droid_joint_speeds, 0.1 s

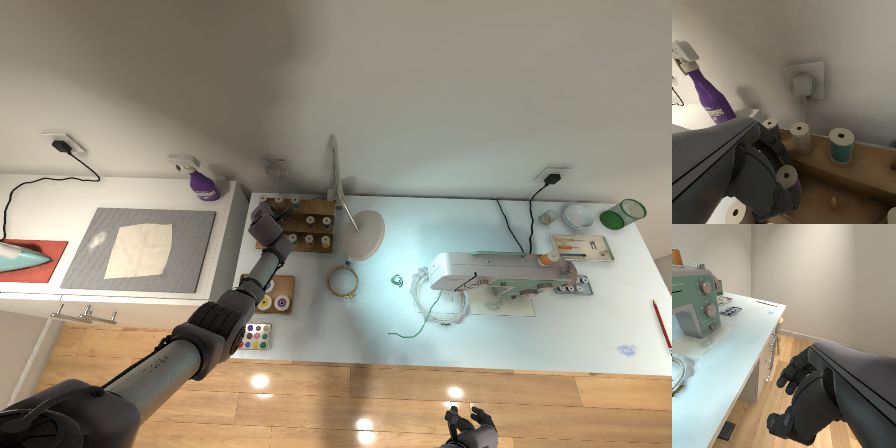R joints -39 15 119 151 58 -71, 250 -313 889, 41 11 -91, 23 -97 -1, 33, tips 15 22 124, 23 71 126, 5 70 125, -11 40 66, -27 38 59. L joints 21 6 41 -35 -33 95, 584 395 847, 31 -15 -94, -44 -90 0, 32, tips 15 -23 124, 23 -71 125, 5 -71 125, -11 -40 66, -27 -38 59. Torso joints 724. Base. Head 22 63. Camera 219 24 1737, 42 17 -89, 38 -93 0

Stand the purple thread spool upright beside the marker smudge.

[0.00, 0.00, 0.00, 0.00, 0.00, 0.00, 0.65, 0.000, 0.000, 0.000, 0.000, 0.000, 0.000, 0.000, 0.000, 0.000, 0.000, 0.000, 0.000, 0.000, 0.000, 0.000, -0.01, 0.00, -0.02, -0.02, 0.02, 0.03, 0.67, 0.000, 0.000, 0.000, 0.000, 0.000, 0.000, 0.000, 0.000, 0.000, 0.000, 0.000, 0.000, 0.000, 0.000, 0.000, 0.000, 0.000, 0.000, 0.00, 0.00, 0.00]
